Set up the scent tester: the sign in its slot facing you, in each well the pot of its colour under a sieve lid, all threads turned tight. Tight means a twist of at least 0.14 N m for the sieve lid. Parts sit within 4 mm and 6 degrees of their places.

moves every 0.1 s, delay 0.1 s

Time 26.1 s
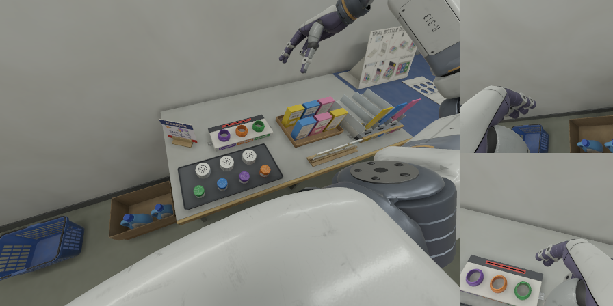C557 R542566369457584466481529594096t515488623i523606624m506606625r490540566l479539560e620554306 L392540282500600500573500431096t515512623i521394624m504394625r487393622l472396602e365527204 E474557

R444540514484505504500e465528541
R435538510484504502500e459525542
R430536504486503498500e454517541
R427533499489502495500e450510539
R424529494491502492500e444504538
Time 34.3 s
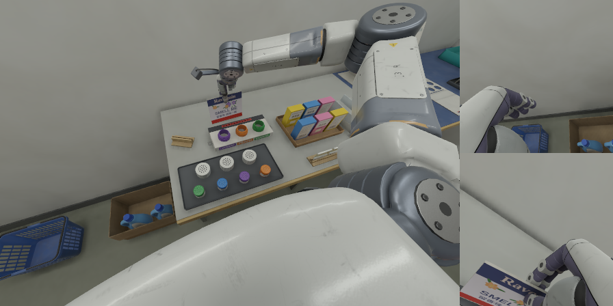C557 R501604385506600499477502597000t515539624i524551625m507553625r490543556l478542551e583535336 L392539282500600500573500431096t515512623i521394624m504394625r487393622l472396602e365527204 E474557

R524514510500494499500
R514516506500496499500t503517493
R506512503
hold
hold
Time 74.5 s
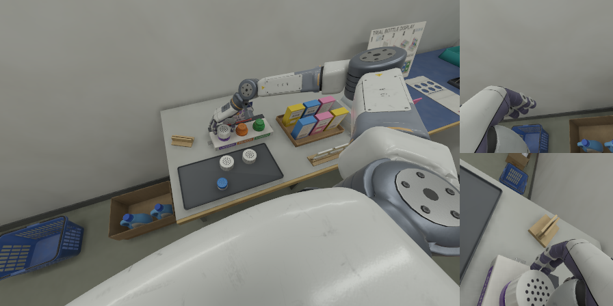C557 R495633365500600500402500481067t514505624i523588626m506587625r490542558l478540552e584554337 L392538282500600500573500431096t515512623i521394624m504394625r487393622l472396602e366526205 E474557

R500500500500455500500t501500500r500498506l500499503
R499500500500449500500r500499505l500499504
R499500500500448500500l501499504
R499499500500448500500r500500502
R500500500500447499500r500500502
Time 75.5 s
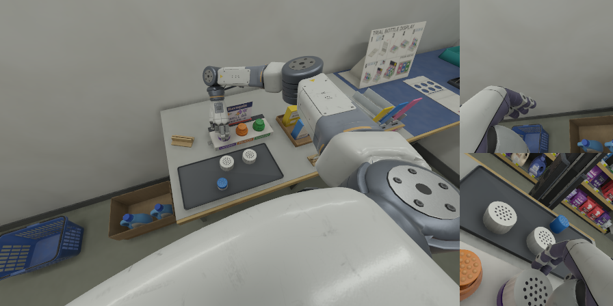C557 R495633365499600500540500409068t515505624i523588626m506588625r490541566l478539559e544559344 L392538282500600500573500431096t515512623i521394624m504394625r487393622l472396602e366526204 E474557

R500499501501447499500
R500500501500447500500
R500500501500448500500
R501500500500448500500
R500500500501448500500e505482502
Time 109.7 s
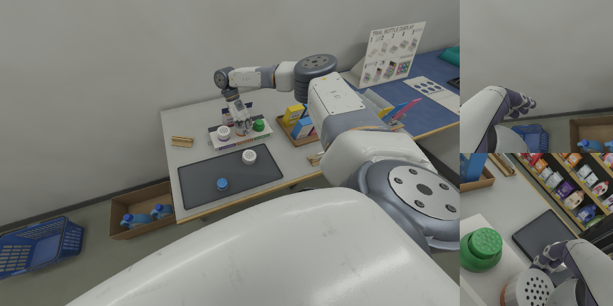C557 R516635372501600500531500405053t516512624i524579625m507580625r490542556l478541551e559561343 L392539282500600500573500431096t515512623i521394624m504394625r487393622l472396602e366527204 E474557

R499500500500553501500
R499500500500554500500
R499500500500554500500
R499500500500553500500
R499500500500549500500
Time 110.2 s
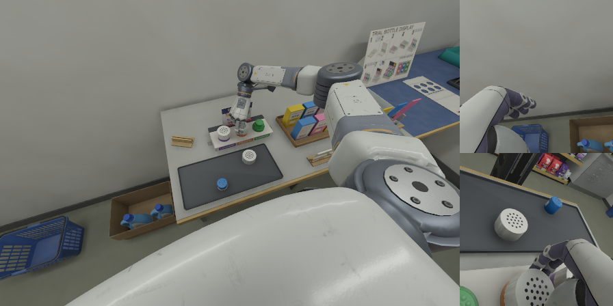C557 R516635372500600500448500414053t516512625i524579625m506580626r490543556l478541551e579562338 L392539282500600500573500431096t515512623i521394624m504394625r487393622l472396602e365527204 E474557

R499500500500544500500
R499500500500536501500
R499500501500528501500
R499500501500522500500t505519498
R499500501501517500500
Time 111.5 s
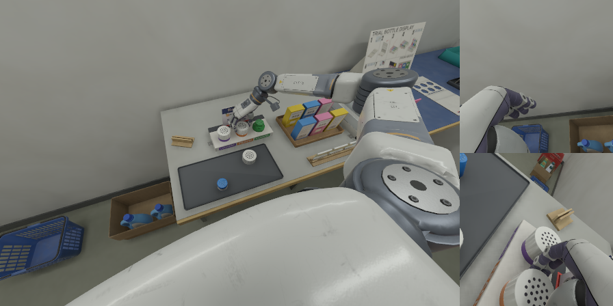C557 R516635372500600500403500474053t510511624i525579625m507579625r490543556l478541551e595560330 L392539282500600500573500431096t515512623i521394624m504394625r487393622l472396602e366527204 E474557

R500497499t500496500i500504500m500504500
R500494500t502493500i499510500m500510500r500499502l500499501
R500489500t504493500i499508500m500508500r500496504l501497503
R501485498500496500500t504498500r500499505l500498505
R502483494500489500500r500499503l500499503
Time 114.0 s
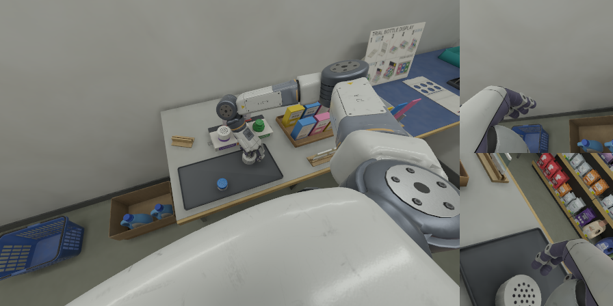C557 R523637338500600500578500437069t515505624i524588625m506589625r490540566l479539559e575561340 L392539282500600500573500431096t515512623i521394624m504394625r487393622l472396602e366527204 E474557

hold
R500508500t500498500i499502500m500502500
R500516500
R500519500
R500516501
R500510500
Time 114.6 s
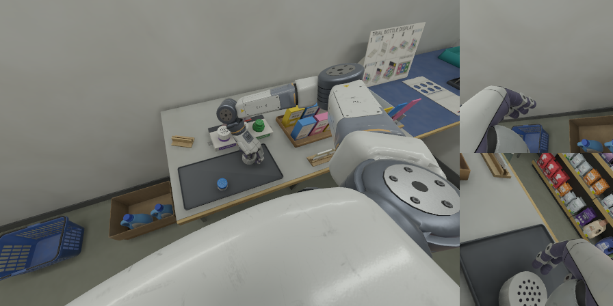C557 R523643338500600500577500437072t515503624i523590625m506590625r490540566l479539559e573564340 L392539282500600500573500431096t515512623i521394624m504394625r487393622l472396602e366527204 E474557

hold
hold
hold
Rt500513500i500488500m500488500
R500501500
Rt500512500i500488500m500488500
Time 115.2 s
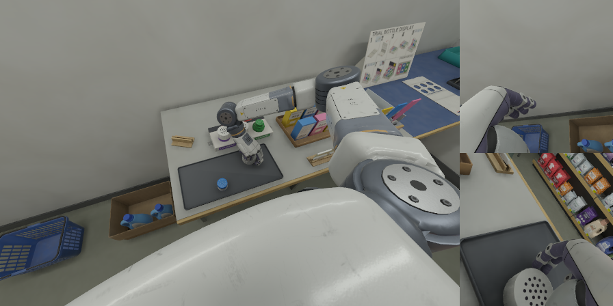C557 R523644338500600500577500437060t515509624i523584625m506584626r490540566l479539559e573564340 L392539282500600500573500431096t515512623i521394624m504394625r487393622l472396602e366527204 E474557

R500499500t501500500i501500500m500499500
R500489500t501507500i500498500m500498499r500500499l500500499
R501476501500499500500t501514499i499495500m500496499r500500497l501500497
R501464503500496500500t501518498i499492499m500493498e506480501
R502457507500490500500r500500497l501501497e502465503
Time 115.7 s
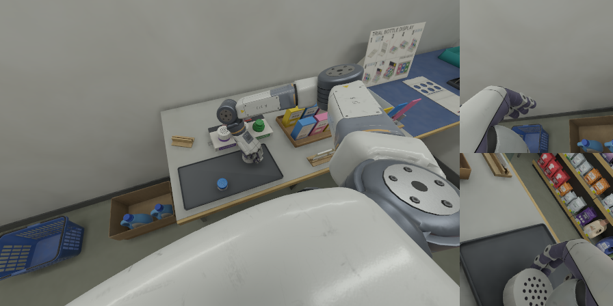C557 R523638338500600500578500438054t515512625i524581626m506581625r490540564l479539558e575560340 L392539282500600500573500431096t515512623i521394624m504394625r487393622l472396602e366527204 E474557

R505460515500477500500t501518498i499489499m500490498r500500497l501500497e495455504 Le500500500
R508467524500464500500i499490499r500500497l500500498e493453502
R510481529500456499500r500500497l500500498e498465499
R511491531500453499500t501518497r500500497l500500498e505480497
R511498531500452499500e513489495
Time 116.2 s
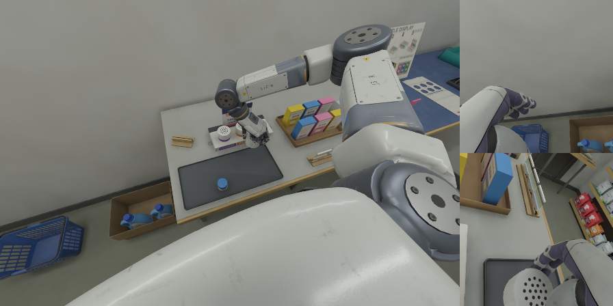C557 R527621349500600500599500487053t515512625i524581625m507580625r490540560l479539554e575541341 L392539282500600500573500431096t515512623i521394624m504394625r487393622l472396602e366526204 E474557

R511499532500452500500r500501498l500501498e521493492
R511501531500453500500e529499489
R510501531501453500500e534499486
R510501531501452501500r499501499l500501499e543506480
R510501531501452501500e547511475
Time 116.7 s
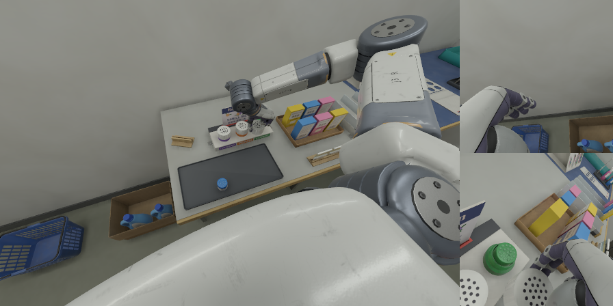C557 R533622366500600499570500572053t515512624i524581625m507580625r490541557l479541552e590540334 L392539282500600500573500431096t515512623i521394624m504394625r487393622l472396602e366527204 E474557

R511502530501453501500e545513472
R510503530501455500500t500518498r500501499l500501500e543513471
R509505524501465500500e531511477
R507508517501476500500e520509484
R503506509501487501500e509505492
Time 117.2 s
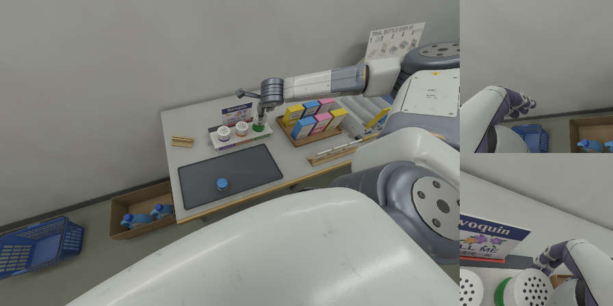C557 R537623378501600500512500599053t514512624i524581625m507580625r490542556l478542551e606546322 L391539282500600500573500431096t515512623i521394624m504394625r487393622l472396602e365527204 E474557

hold
hold
hold
hold
R501504500
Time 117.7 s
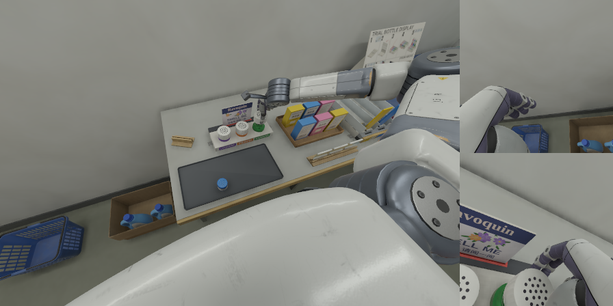C557 R538624380500600501505499600053t514512624i524581625m507580625r490542556l478542551e607546321 L392539282500600500573500431096t515512623i521394624m504394625r487393622l472396602e366527204 E474557

R501508500
R501511500
R500511500
R500511500
R500511500
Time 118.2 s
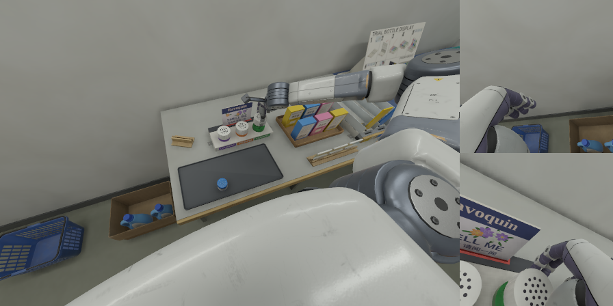C557 R538628380500600501505499600053t514512624i524580625m507580625r490542556l478542551e606547322 L392539282500600500573500431096t515512623i521394624m504394625r487393622l472396602e366527204 E474557

R500511500
R500510500
R500506500500504500500t502518498m500491499r500501499
R500502500500509500500
R500503500499518500500
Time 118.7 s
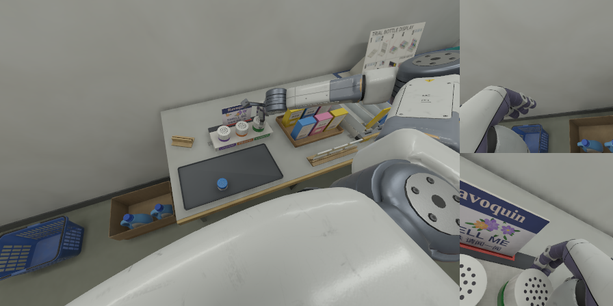C557 R538632380500600501511499599053t514512624i524580625m507580625r490543556l478542551e604548324 L392539282500600500573500431096t515512623i521394624m504394625r487393622l472396602e366527204 E474557

R499503500499526500500
R499503500500537500500e471500521
R499503500500545500500
R499502500499550499500
R499503500499553499500
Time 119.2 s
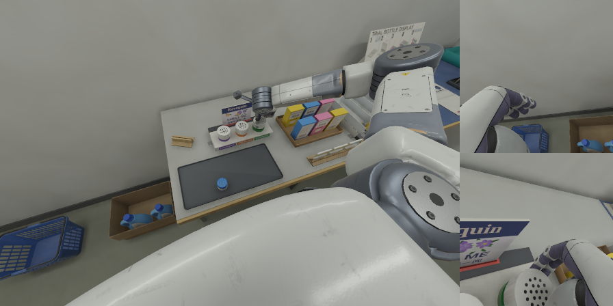C557 R538632380499600501562500578053t514512624i524580625m507580625r490543556l478542551e591549334 L392539282500600500573500431096t515512623i521394624m504394625r487393622l472396602e366527204 E474557

R499503500500554499500t504519497
R500502499500554500500e466510514
R500502499499554500500
R499502500499554500500
R499502500500554500500
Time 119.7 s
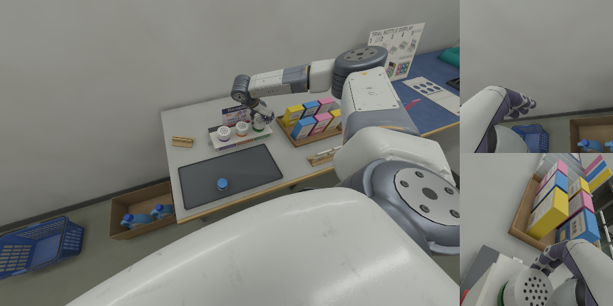C557 R538633379500600500600500496053t515512624i524580625m507580626r490543556l478542551e575555341 L392540282500600500573500431096t515512623i521394624m504394625r487393622l472396602e366527204 E474557

R500502500500553500500e482506505
R500502500500553500500
R500502500500554500500e492505502
R500502500500554501500
R500502500500555501500
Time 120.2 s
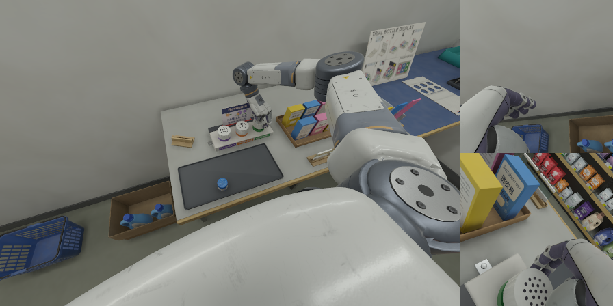C557 R538633379501600501555500417053t516512624i524580625m507580626r490543556l478542551e570558342 L392539282500600500573500431096t515512623i521394624m504394625r487393622l472396602e366527204 E474557

R501502499499554501500
R500502499499554500500t500519498
R500502499500554500500
R500502499500554500500
R500502499500554501500
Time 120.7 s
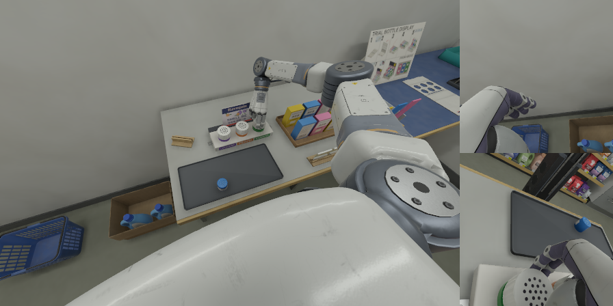C557 R537633379501600500456500410053t515511624i524579625m507579625r490543556l478542551e582561337 L392539282500600500573500431096t515512623i521394624m504394625r487393622l472396602e366527204 E474557

R500502500500553501500
R500502499500548501500
R500501499500540501500
R500501499500529501500
R500502499500520500500t504520498m500493499
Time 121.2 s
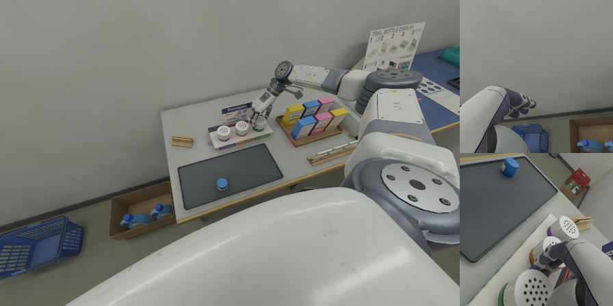C557 R537633380500600500408500461053t513511624i524579625m507579625r490543556l478542551e600559327 L392539282500600500573500431096t515512623i521394624m504394625r487393622l472396602e366527204 E474557

R499501499500511500500
hold
hold
R500502499499499500500t503515499i499495500m500495499
R500502499499498500500t501505500i500498500m500498500
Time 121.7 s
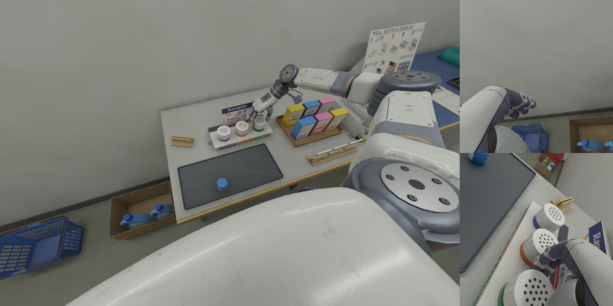C557 R537633380500600500403500474053t514511624i524579625m507579626r490543556l478542551e602559326 L392539282500600500573500431096t515512623i521394624m504394625r487393622l472396602e366527204 E474557

R500501499500497500500t500499500i500501500m500501500
R500501499500494500500t500497500i500503500m500503500
R500501499500483500500t500495500i500505500m500505500
R499501499500471500500t500494500i500507500m500508500r500498504l501498503
R499500500500460500500t500497500m500506500l500499503
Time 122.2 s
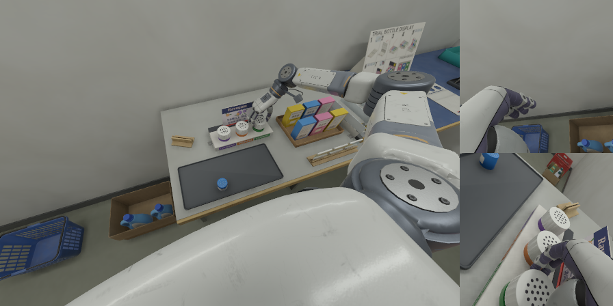C557 R537633379500600500412500452064t514506624i524585625m507585626r490543556l478542552e597560329 L392539282500600500573500431096t515512623i521394624m504394625r487393622l472396602e365527204 E474557

R499500501500452500500r500498507l501498505
R499499501500448500500t501501500r500500504l500499503
R500500500500448499500r500500503
R501499499500447499500r500500502l500500502e461496517
R501499500500446499500r500500502
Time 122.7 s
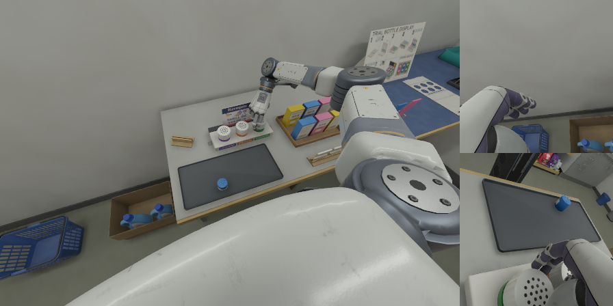C557 R537633379499600500482500402068t515505624i524588625m507588626r490541563l478540557e578562339 L392539282500600500573500431096t515512623i521394624m504394625r487393622l472396602e366527204 E474557

R500499501500447499500r500500502
R500500500500447499500r500500502l500500502
R500500500500448499500
R500500500500448500500r500499501
R500500500500448500500
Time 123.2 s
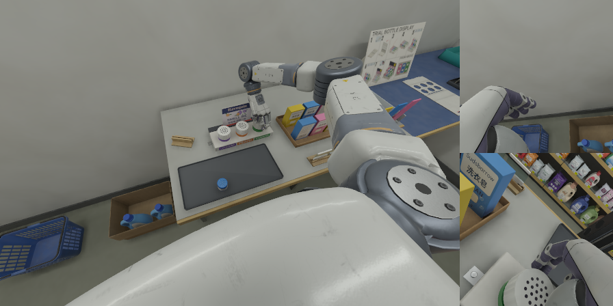C557 R537633379500600500561500421068t515505624i524588625m507588626r490541566l478540559e570558342 L392539282500600500573500431096t515512623i521394624m504394625r487393622l472396602e366527204 E474557

R501500500500447500500l501499500
R500500500500447499500e513485497
R500500500500448499500
R500500500500449500500
R501501500500448500500
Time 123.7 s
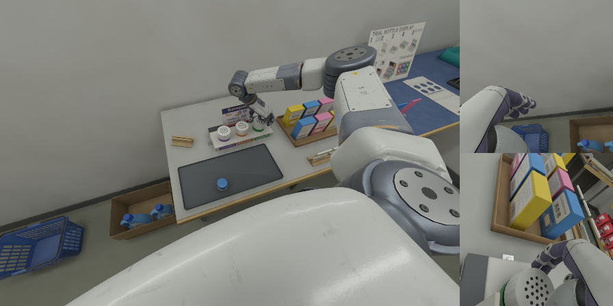C557 R538633379500600500599500512068t515505624i524588625m507588626r490540566l479539559e578552340 L392539282500600500573500431096t515512623i521394624m504394625r487393622l472396602e366527204 E474557

R500500500500447500500
R500500500500448500500e533489485
R500500500500447500500
R500500500500449500500
R500500500500454500500
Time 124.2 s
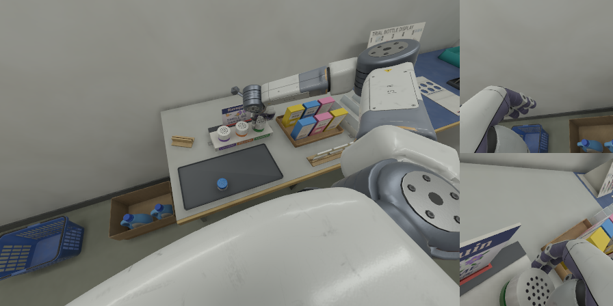C557 R537634379500600500556500583068t515505624i524588625m507588626r490540566l479539559e595548331 L392539282500600500573500431096t515512623i521394624m504394625r487393622l472396602e366527204 E474557

R501500500500462501500e531505478
R501500501500472501500
R501500501500481500500
R500500501500490500500
hold
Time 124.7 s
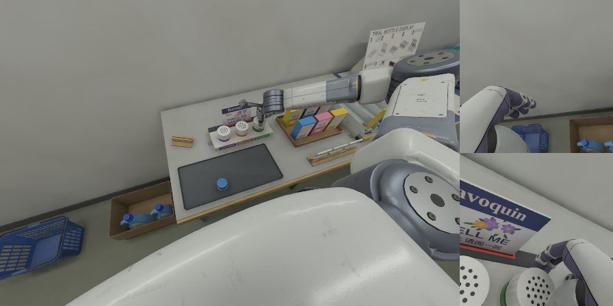C557 R537633379501600500506500600068t515505624i524588625m507588626r490540566l479539559e605549324 L392539282500600500573500431096t515512623i521394624m504394625r487393622l472396602e365527204 E474557

hold
hold
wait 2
R500500500500501500500t500512500i500488500m500488500
R500500500500503500500
R500500500500507500500t500512500i500488500m500488500
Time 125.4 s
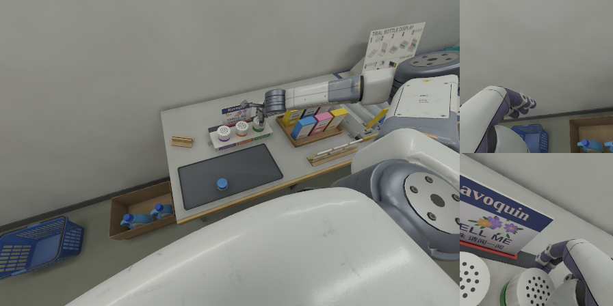C557 R537633379500600500507500600055t515512625i524581626m507582626r490540566l479539559e605549324 L392539282500600500573500431096t515512623i521394624m504394625r487393622l472396602e366527204 E474557

R500500500500512500500t500501500i500499500m500498499
R500500499500524500500t501508499i499497499m499496498r500501498l500501499
R500500499500537500500t502516498i499494499m499493497r500500497l500500497
R500500500500548500500t501518498i499491499m500491498l501500497
R500500500500554499500t501518498i499489499m500489498r500500497l501500497
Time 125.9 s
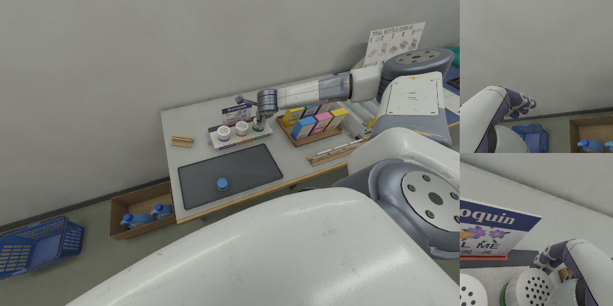C557 R538634379499600500554500584053t516513624i524581625m506581625r490540563l479539557e595550331 L392539282500600500573500431096t515512623i521394624m504394625r487393622l472396602e366527204 E474557

R500500500500556499500r500500497
R500500500500556499500r500500497l500500498e462506518
R500500499500557500500r500500497l500500498
R500499499500556500500
R500500499500557500500i498491499m500491498r500501497l500501498
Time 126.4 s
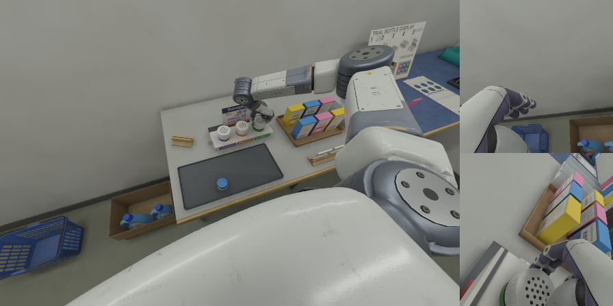C557 R538633379500600500600500500053t516513625i525580625m506580625r491540559l479539554e577554340 L392538282500600500573500431096t515512623i521394624m504394625r487393622l472396602e366526204 E474557

R500500499500556500500e478506506
R499500499500556500500
R499500499500556500500r499501499l500501499
R499500499499557500500
R499500499499556500500e503506498
